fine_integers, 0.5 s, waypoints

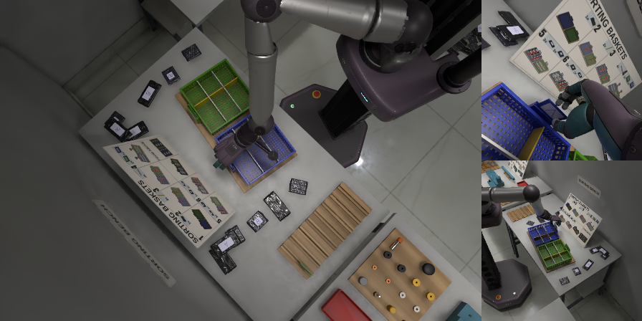R 566 26 869, 14 -14 -98, 95 29 9, 25, tips 15 27 124, 24 66 125, 6 67 125, -10 40 64, -22 40 58. Base. Camera 607 217 1972, -7 -15 -99, -89 45 0
56614,2563,86878,17669,23575,-443,2486,1481,2687,12427,2392,6648,12524,604,6697,12485,-978,4039,6427,-2165,3972,5815,0,0,0

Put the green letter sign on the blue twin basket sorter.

56392,3234,89378,17669,23573,-438,2480,1478,2673,12420,2389,6664,12521,654,6730,12474,-978,4042,6516,-2079,3871,5962,10,-15,0
